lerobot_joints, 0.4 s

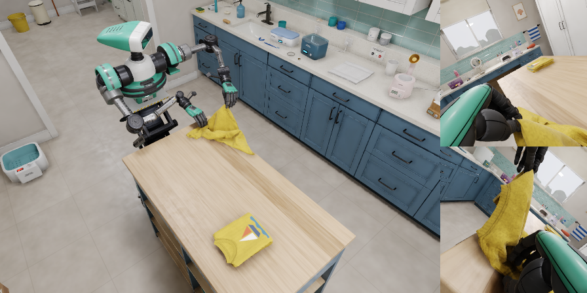R joints 60 0 -93 104 -7 -94 85, 396 178 22, 39 7 -92, 90 18 40, 25, tips 14 28 124, 21 68 125, 4 68 125, -13 69 121, -27 71 109. L joints 68 93 -66 121 81 -22 25, 515 287 176, 35 -34 -87, -89 17 -42, 0, tips 15 -42 125, 21 -55 127, 4 -49 126, -13 -47 122, -27 -49 109. Torso joints 259. Base. Camera 1640 -553 1200, -59 41 -69, 60 80 -5
{"right_j1.pos": 59.6, "right_j2.pos": 0.4, "right_j3.pos": -92.6, "right_j4.pos": 103.5, "right_j5.pos": -6.9, "right_j6.pos": -94.1, "right_j7.pos": 85.2, "right_grip.pos": 26, "right_thumb_x.pos": 14.3, "right_thumb_y.pos": 28.0, "right_thumb_z.pos": 123.6, "right_index_x.pos": 21.0, "right_index_y.pos": 68.3, "right_index_z.pos": 125.0, "right_middle_x.pos": 4.1, "right_middle_y.pos": 68.3, "right_middle_z.pos": 125.4, "right_ring_x.pos": -12.9, "right_ring_y.pos": 69.1, "right_ring_z.pos": 121.3, "right_little_x.pos": -27.5, "right_little_y.pos": 71.1, "right_little_z.pos": 109.0, "left_j1.pos": 68.4, "left_j2.pos": 92.8, "left_j3.pos": -66.3, "left_j4.pos": 120.7, "left_j5.pos": 81.1, "left_j6.pos": -22.5, "left_j7.pos": 24.5, "left_grip.pos": 0, "left_thumb_x.pos": 15.1, "left_thumb_y.pos": -41.6, "left_thumb_z.pos": 125.2, "left_index_x.pos": 21.4, "left_index_y.pos": -54.6, "left_index_z.pos": 126.6, "left_middle_x.pos": 3.6, "left_middle_y.pos": -48.7, "left_middle_z.pos": 126.3, "left_ring_x.pos": -12.8, "left_ring_y.pos": -47.1, "left_ring_z.pos": 122.0, "left_little_x.pos": -27.5, "left_little_y.pos": -48.7, "left_little_z.pos": 109.0, "t1.pos": 259.3, "forward.pos": 0.0, "left.pos": 0.0, "turn_left.pos": 0.0}

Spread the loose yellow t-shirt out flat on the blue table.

{"right_j1.pos": 59.1, "right_j2.pos": -0.2, "right_j3.pos": -87.8, "right_j4.pos": 101.5, "right_j5.pos": 0.7, "right_j6.pos": -93.6, "right_j7.pos": 81.3, "right_grip.pos": 15, "right_thumb_x.pos": 14.7, "right_thumb_y.pos": 32.4, "right_thumb_z.pos": 124.8, "right_index_x.pos": 21.0, "right_index_y.pos": 61.9, "right_index_z.pos": 126.0, "right_middle_x.pos": 4.1, "right_middle_y.pos": 60.1, "right_middle_z.pos": 125.4, "right_ring_x.pos": -12.9, "right_ring_y.pos": 61.4, "right_ring_z.pos": 121.4, "right_little_x.pos": -27.6, "right_little_y.pos": 62.8, "right_little_z.pos": 109.1, "left_j1.pos": 68.4, "left_j2.pos": 92.7, "left_j3.pos": -66.3, "left_j4.pos": 120.6, "left_j5.pos": 81.3, "left_j6.pos": -22.6, "left_j7.pos": 24.4, "left_grip.pos": 0, "left_thumb_x.pos": 23.0, "left_thumb_y.pos": -91.1, "left_thumb_z.pos": 92.6, "left_index_x.pos": 18.2, "left_index_y.pos": -24.5, "left_index_z.pos": 111.1, "left_middle_x.pos": 5.5, "left_middle_y.pos": -33.6, "left_middle_z.pos": 117.3, "left_ring_x.pos": -12.8, "left_ring_y.pos": -47.0, "left_ring_z.pos": 122.0, "left_little_x.pos": -27.9, "left_little_y.pos": -49.4, "left_little_z.pos": 108.9, "t1.pos": 259.1, "forward.pos": 0.1, "left.pos": 0.1, "turn_left.pos": 0.0}
